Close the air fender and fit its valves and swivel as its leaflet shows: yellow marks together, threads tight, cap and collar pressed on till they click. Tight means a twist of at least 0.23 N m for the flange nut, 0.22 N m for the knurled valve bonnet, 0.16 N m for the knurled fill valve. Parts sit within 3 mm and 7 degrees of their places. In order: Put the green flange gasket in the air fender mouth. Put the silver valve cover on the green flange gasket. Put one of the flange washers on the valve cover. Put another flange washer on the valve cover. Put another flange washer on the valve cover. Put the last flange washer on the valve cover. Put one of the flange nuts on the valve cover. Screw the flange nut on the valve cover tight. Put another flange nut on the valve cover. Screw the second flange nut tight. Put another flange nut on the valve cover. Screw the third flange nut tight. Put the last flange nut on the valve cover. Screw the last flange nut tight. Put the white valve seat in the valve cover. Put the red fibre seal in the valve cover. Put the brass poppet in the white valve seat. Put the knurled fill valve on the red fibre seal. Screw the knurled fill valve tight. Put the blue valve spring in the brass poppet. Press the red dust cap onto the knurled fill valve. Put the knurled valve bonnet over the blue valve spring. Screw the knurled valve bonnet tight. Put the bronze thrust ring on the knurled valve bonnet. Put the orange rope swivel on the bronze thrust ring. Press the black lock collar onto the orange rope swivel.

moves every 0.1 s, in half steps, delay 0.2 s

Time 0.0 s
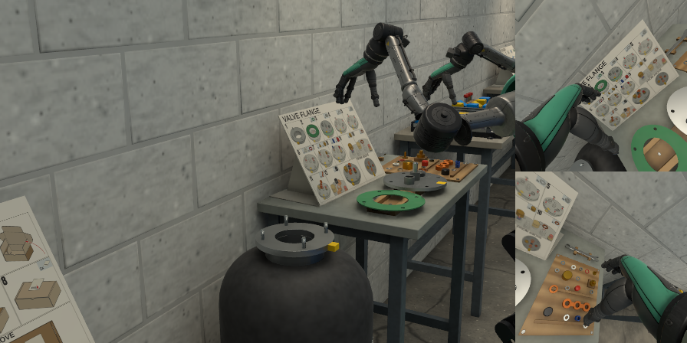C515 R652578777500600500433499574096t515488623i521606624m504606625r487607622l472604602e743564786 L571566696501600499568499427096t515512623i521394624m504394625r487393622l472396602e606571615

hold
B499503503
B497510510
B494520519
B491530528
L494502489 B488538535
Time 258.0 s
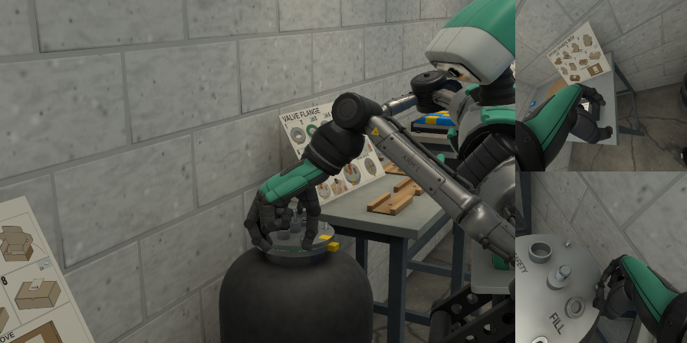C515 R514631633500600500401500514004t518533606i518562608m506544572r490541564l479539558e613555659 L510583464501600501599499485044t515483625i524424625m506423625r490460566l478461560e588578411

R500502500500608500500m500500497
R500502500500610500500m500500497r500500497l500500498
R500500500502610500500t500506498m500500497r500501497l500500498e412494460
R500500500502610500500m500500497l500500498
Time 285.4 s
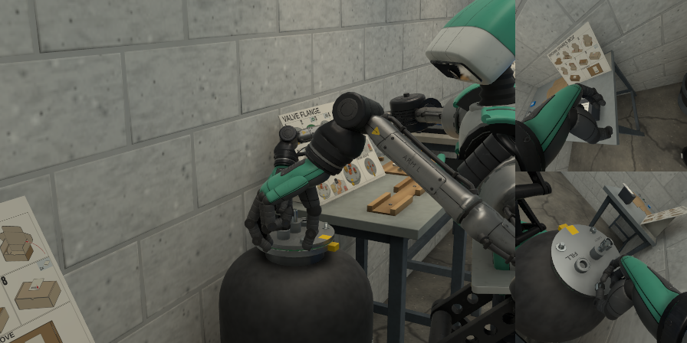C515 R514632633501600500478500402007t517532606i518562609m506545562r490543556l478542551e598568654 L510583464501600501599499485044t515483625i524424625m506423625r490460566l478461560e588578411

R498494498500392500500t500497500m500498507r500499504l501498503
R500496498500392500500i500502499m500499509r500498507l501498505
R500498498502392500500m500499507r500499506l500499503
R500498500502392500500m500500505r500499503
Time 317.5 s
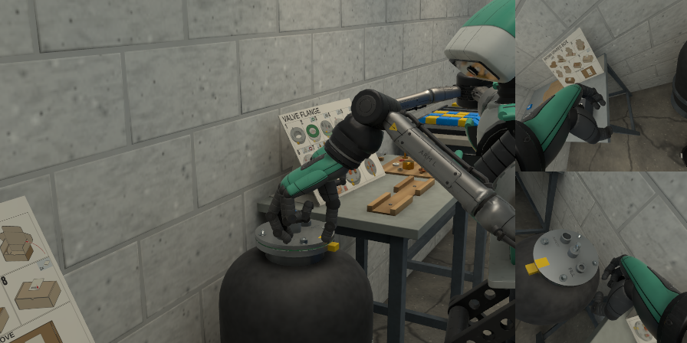C515 R544613636500600499400500502015t517526606i517568608m507544574r490540566l478539559e647554665 L520583474501600501598499481044t515483625i524424625m506423625r490460566l478461560e596578418

B496495497
B500494498
B500488496
B500483494
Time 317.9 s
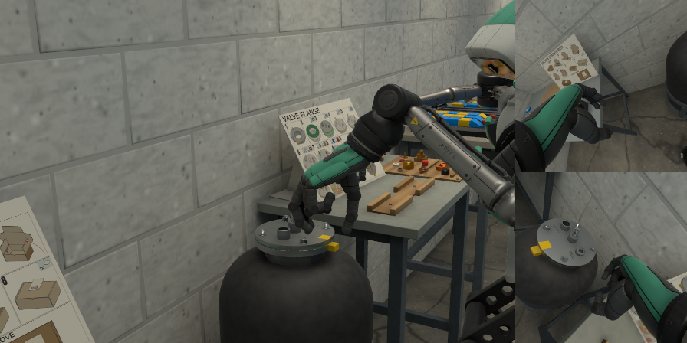C515 R554612641500600499400500505015t517526606i517568608m507544574r490540566l478539559e658554668 L526583479501600500598499479044t515483625i524424625m506423625r490460566l478461560e600578422

B499477492
R503500505 B499472490
B499466488
B500462486
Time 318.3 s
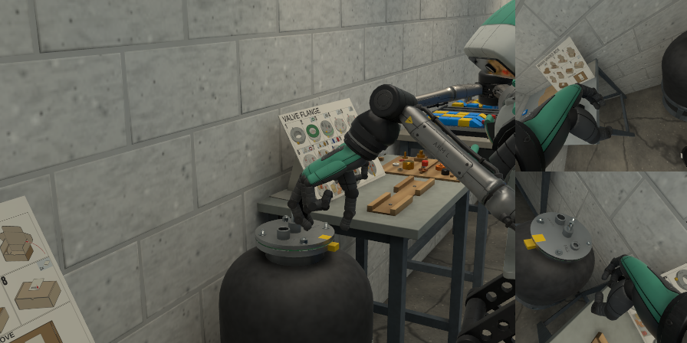C515 R558613648500600499400500506015t517526606i517568608m507544574r490540566l478539559e663554674 L527583487501600501597499477044t515483625i524424625m506423625r490460566l478461560e601578428

B499458484
B499454483
B498449482
B498445480
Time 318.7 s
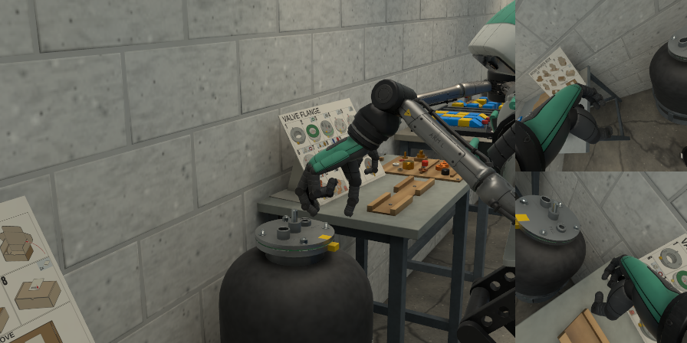C515 R568613665500600499401500510015t517526606i517568608m507544574r490540566l478539559e674554687 L531583505502600501596499473044t515483625i524424625m506423625r490460566l478461560e603578444

B498442479
B498440478
B498438477
B498437477
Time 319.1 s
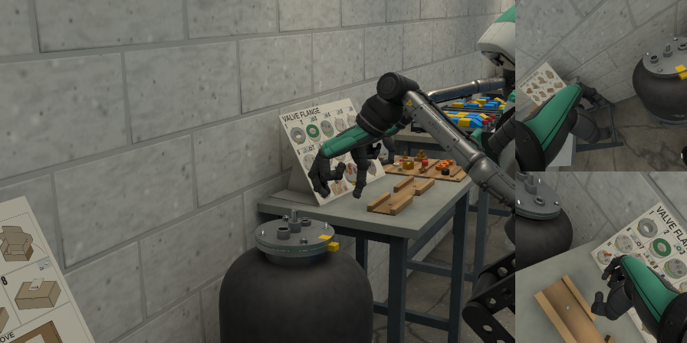C515 R585613689500600499401500516015t517526606i517568608m507544574r490540566l478539559e691554705 L539583532502600501595499468044t515483625i524424625m506423625r490460566l478461560e607578467

B498436477
B497435476
B497434476
B498435476
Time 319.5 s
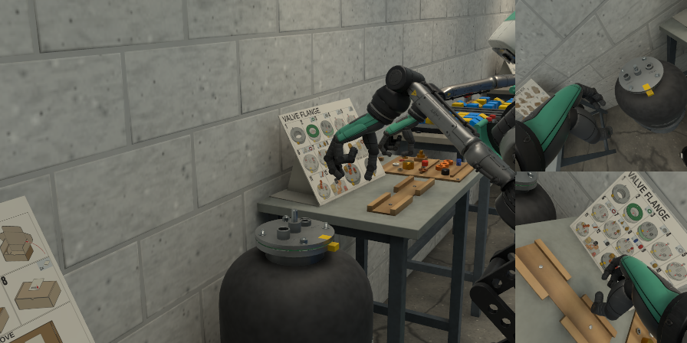C515 R606613717500600499403500522015t517526606i517568608m507544574r490540566l478539559e713554725 L549583563502600500592499462044t515483625i524424625m506423625r490460566l478461560e613578493

B498436477
B498438477
B498440478
B498442479
